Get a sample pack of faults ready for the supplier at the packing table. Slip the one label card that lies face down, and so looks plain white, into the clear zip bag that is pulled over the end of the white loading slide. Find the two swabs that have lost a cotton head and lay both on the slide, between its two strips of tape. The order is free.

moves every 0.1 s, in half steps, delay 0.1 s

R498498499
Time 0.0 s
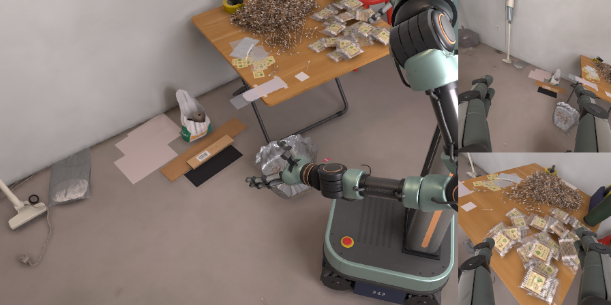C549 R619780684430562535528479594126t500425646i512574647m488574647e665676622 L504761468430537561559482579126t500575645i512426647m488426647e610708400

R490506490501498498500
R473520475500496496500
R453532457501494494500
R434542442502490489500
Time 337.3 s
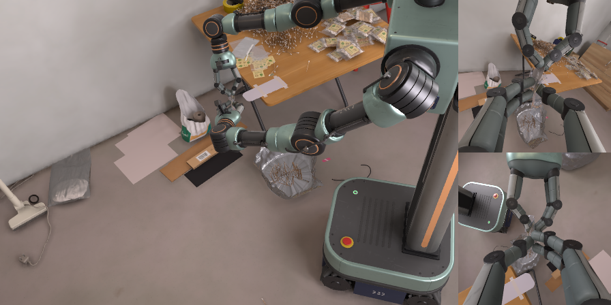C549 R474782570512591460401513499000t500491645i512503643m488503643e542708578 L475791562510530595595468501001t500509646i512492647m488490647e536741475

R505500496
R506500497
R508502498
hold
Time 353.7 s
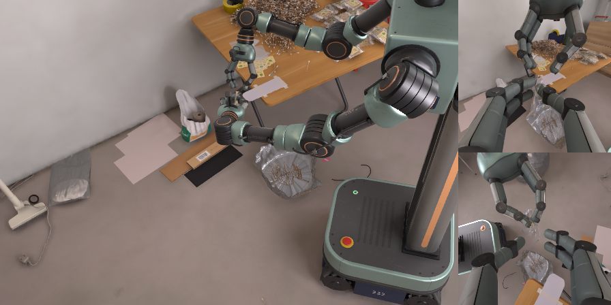C549 R483780576482585451413509548030t500476645i512523647m488523647e569744581 L478786564509530595599500490000t500510646i512493645m488491647e542745476

hold
hold
R498504496
R493512492
R491518488
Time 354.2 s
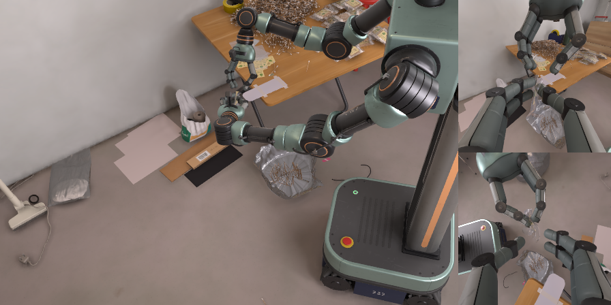C549 R483781576482585451413509548030t500476645i512523647m488523647e568744581 L478786564509530595599500490000t500510646i512493645m488491647e542745476

R492520486
R494518487
R497514489
R500508493
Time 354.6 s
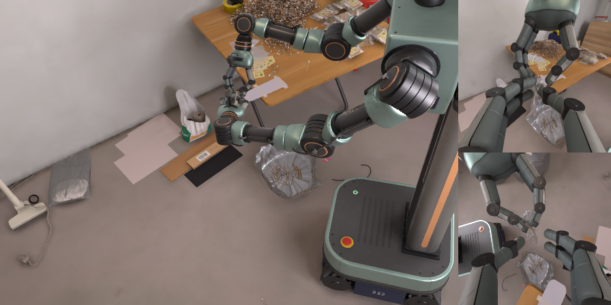C549 R481785574482585451413509548030t500476645i512523647m488523647e567743579 L478786564509530595599500490000t500510646i512493645m488491647e542745476

R500504496
hold
hold
hold
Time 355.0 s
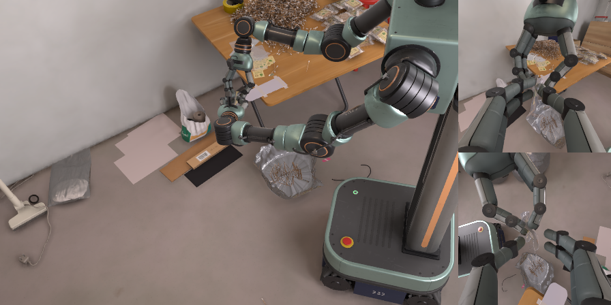C549 R480787573482585451413509548030t500476645i512523647m488523647e567743578 L478786564509530595599500490000t500510646i512493645m488491647e542745476

hold
R499502497
R498506496
R498506496
R499504497
hold
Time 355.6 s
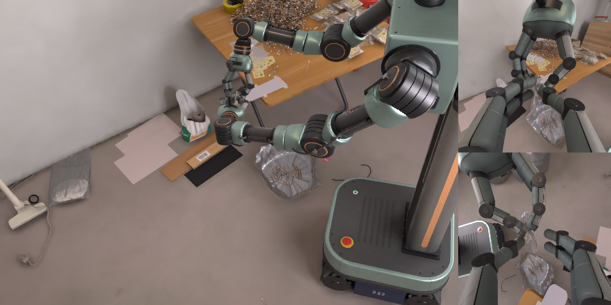C549 R480788572482585451413509548030t500476645i512523647m488523647e567743578 L478786564509530595599500490000t500510646i512493645m488491647e542745476

hold
hold
Rt500511501i500492501m500492501
hold
Rt500511500i500491500m500491500
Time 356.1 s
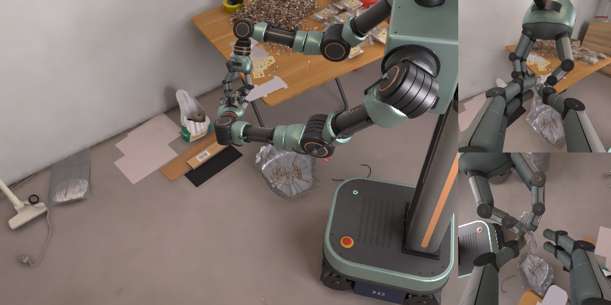C549 R479789572482585451413509548022t500481646i512520647m488520647e567743578 L478786564509530595599500490000t500510646i512493645m488491647e542745476

Ri500491499m500491499
hold
hold
hold
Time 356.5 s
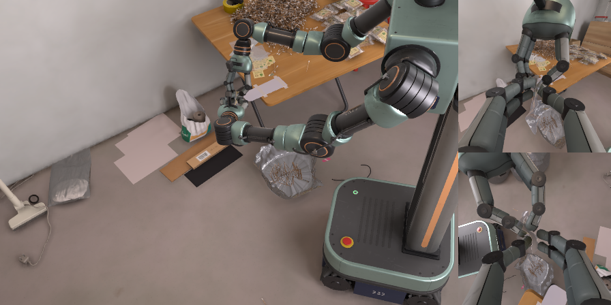C549 R479789572482585451413509548005t500488646i512511647m488511647e567743578 L478786564509530595599500490000t500510646i512493645m488491647e542745476

hold
hold
Rt500504499i500497499m500496499
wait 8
Rt500504498i500497498m500497498
hold
hold
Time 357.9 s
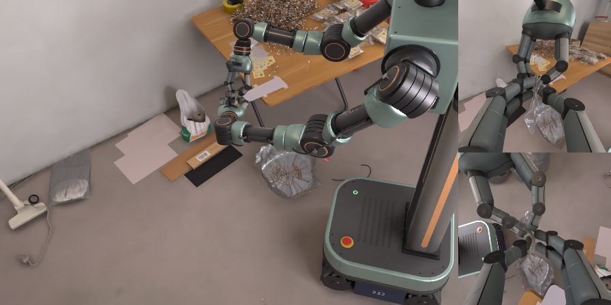C549 R479789572482585451413509548000t500491645i512507646m488507646e567743578 L478786564509530595599500490000t500510646i512493645m488491647e542745476

Rt500503499i500498499
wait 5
Lt500506499i500492501m500494499
hold
Lm500495500
hold
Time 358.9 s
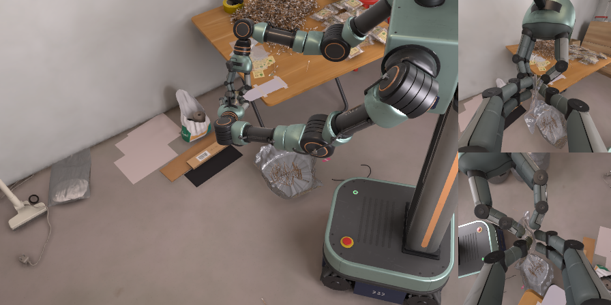C549 R479789572482585451413509548000t500492645i512507645m488507645e567743578 L478786564509530595599500490010t500514645i512487646m488487646e542745476

hold
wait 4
L501496491
L500492484499500502500
L499490474
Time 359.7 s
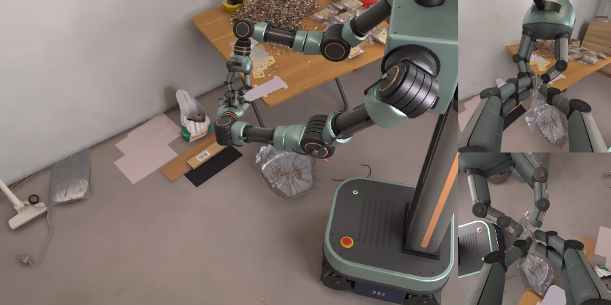C549 R479789572482585451413509548000t500492645i512507645m488507645e567743578 L478785563509530595599500490013t500516645i512485646m488486647e542745476

L498488467
L497486461
L497486461
L499488469
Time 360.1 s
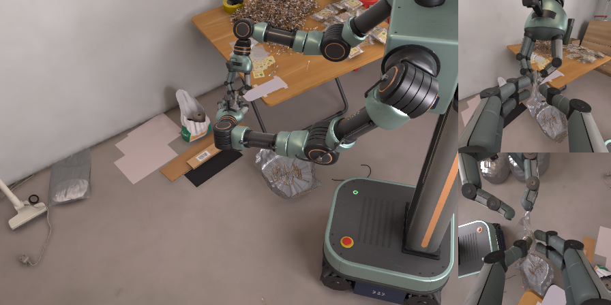C549 R479789572482585451413509548000t500492645i512507645m488507645e567743578 L477783556509531595600501490013t500516645i512485646m488486647e544748472

L500492479
L502494489
hold
hold
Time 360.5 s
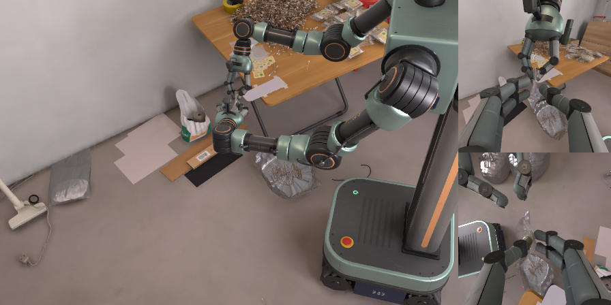C549 R479789572482585451413509548000t500492645i512507645m488507645e567743578 L477782552509530595599501490013t500516645i512485646m488486647e545750469

hold
R502500504504498505500
R504504514507494508500
R506512526513490514500
R507518536518486522500
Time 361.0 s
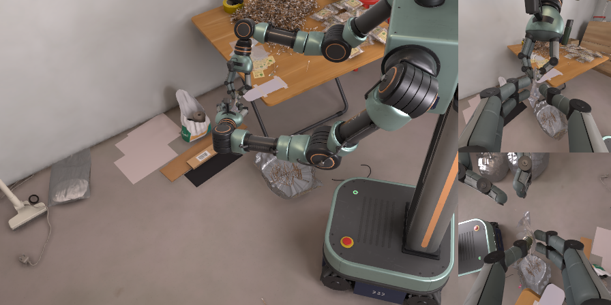C549 R479789573480586453412505547000t500492645i512507645m488507645e568744578 L477782552509530595599501490013t500516645i512485646m488486647e545750469

R506524545521482528500
R507528552525478533500
R507530560528476535500
R508532562529474538500
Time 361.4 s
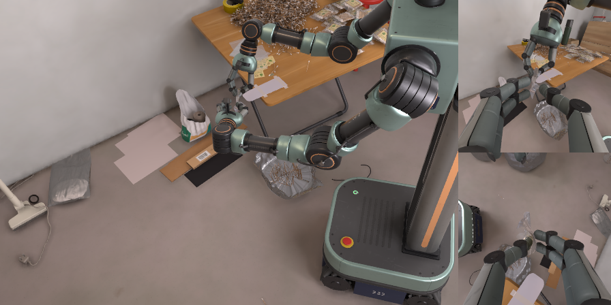C549 R480795583468587463408480533000t500492645i512507645m488507645e575748581 L477782552509530595599501490013t500516645i512485646m488486647e545750469

R509534565531474539500
R510534563529474538500
R508532562527476537500
R508530558527476534500
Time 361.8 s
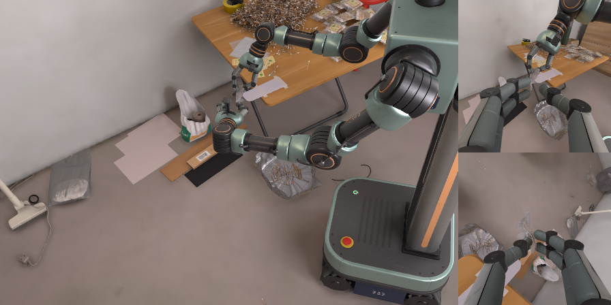C549 R481802598450582473414450508000t500492645i512507645m488507645e585752586 L477782552509530595599501490013t500516645i512485646m488486647e545750469

R506526550524480530500
R504522541520484525500
R505514528513488517500 L501498498
R503508518509492512500
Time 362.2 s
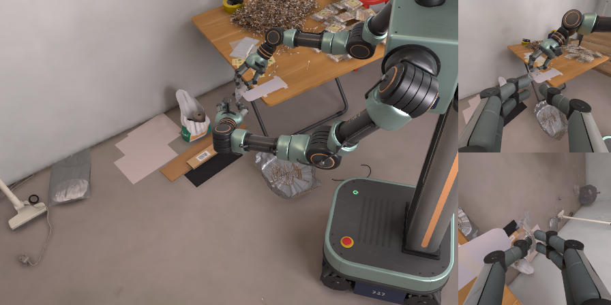C549 R481808609436573477427433486000t500492645i512507645m488507645e591753591 L477782552509530595599501490013t500516645i512485646m488486647e545750469

R502502508
hold
hold
hold
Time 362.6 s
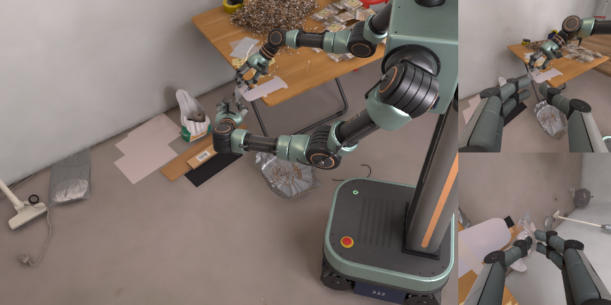C549 R481809612433571478432429481000t500492645i512507645m488507645e592753592 L477782552509530595599501490013t500516645i512485646m488486647e545750469

R501498498
hold
R501502498
R499512497499498502500
R498522496
R499530497501500503500
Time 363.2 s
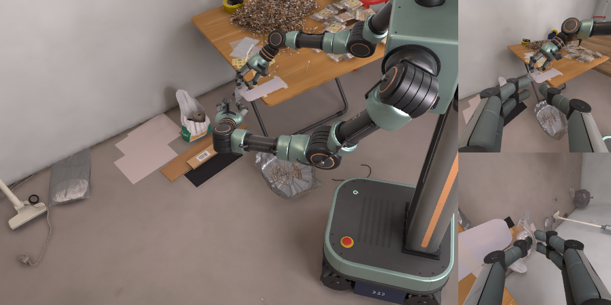C549 R481812612433570477432429481000t500492645i512507645m488507645e591752592 L477782552509530595599501490013t500516645i512485646m488486647e545750469

R503530499500500504500
R506524501499500502500
R510516503
R513508505
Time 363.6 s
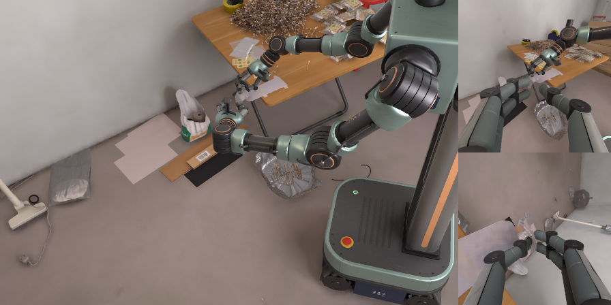C549 R482818612432569476433428481000t500492645i512507645m488507645e589752592 L477782552509530595599501490013t500516645i512485646m488486647e545750469

R520504509
R524500511
R525498512
R527498513
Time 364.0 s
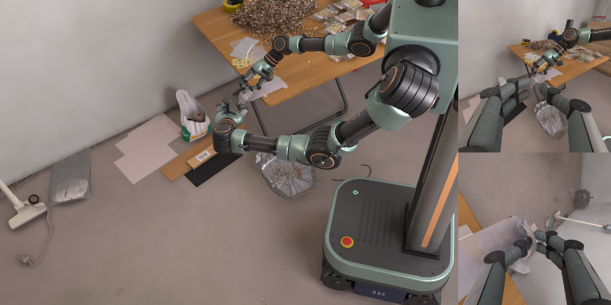C549 R486819614432569477433428481000t500492645i512507645m488507645e592752593 L477782552509530595599501490013t500516645i512485646m488486647e545750469

R527498513
R527500513
R525498512
R525498512
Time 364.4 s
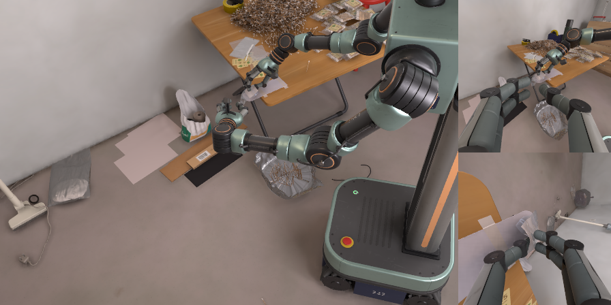C549 R491819617432569477433428481000t500492645i512507645m488507645e597753595 L477782552509530595599501490013t500516645i512485646m488486647e545750469

R522498510
R517498507
R513498505
R510498503
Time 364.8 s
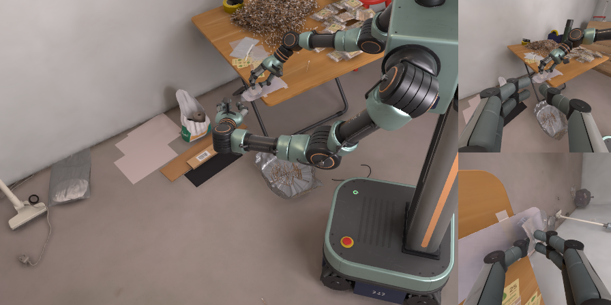C549 R495820620432569476433428481000t500492645i512507645m488507645e601753597 L477782552509530595599501490013t500516645i512485646m488486647e545750469

hold
hold
hold
R502496497500496500500
R503494495500492500500
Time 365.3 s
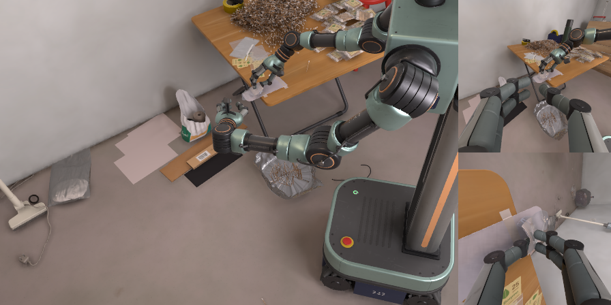C549 R496820620432569476433428481000t500492645i512507645m488507645e602753597 L477782552509530595599501490013t500516645i512485646m488486647e545750469

R505496496500488500500
R505496496500488500500
R503496495500490500500
R503498495500494500500
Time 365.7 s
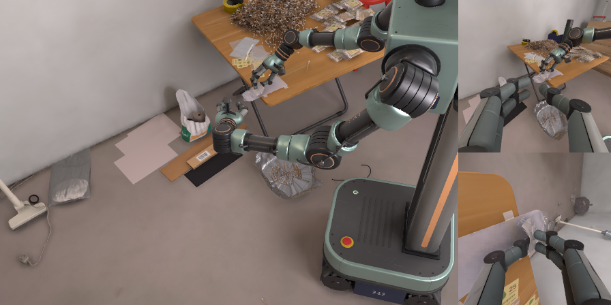C549 R497819619434569471435428476000t500492645i512507645m488507645e601752599 L477782552509530595599501490013t500516645i512485646m488486647e545750469

hold
hold
hold
Rt500498501i500510501m500509501
hold
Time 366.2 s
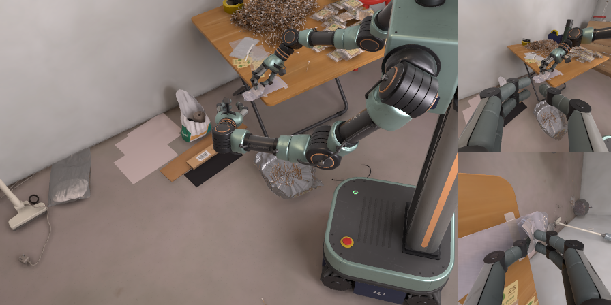C549 R497819619435569470436428475000t500492645i512507645m488507645e600752599 L477782552509530595599501490013t500516645i512485646m488486647e545750469

R501498498i500510501m500510501
Ri500509501m500509501
Rt500499500i500506501
hold
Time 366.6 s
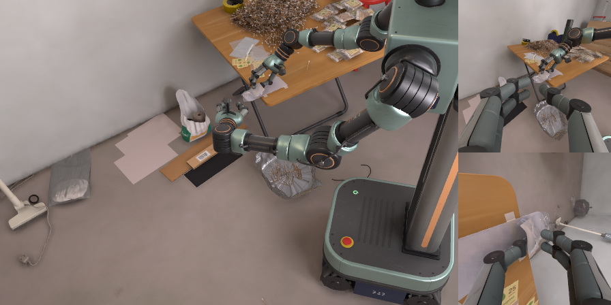C549 R497819619435569470435428475011t500490646i512519646m488519647e600752599 L477782552509530595599501490013t500516645i512485646m488486647e545750469

hold
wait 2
R504500500
R510500503
R515502506
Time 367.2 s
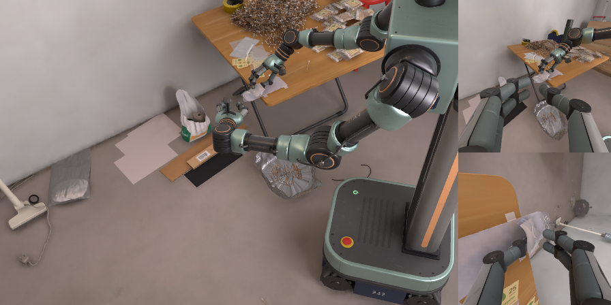C549 R497820619435569470435428475014t500489646i512521647m488521647e600752599 L477782552509530595599501490013t500516645i512485646m488486647e545750469

R518500508
R522500510
R522498510
R520496509
